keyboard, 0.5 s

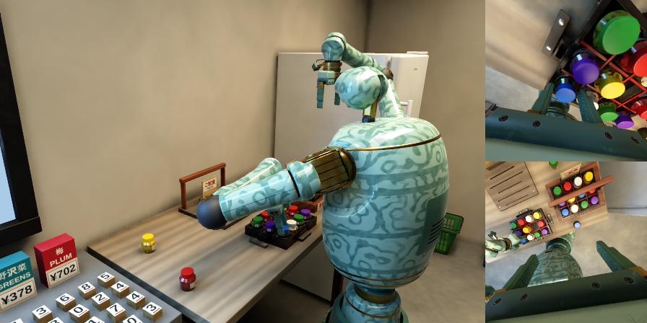R 329 191 1320, 0 100 0, 71 0 70, 110. L 143 583 1067, 24 97 -8, 30 0 95, 46. Base. Camera 642, 0 31 95, 100 -1 0

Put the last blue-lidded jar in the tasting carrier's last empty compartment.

L> r16
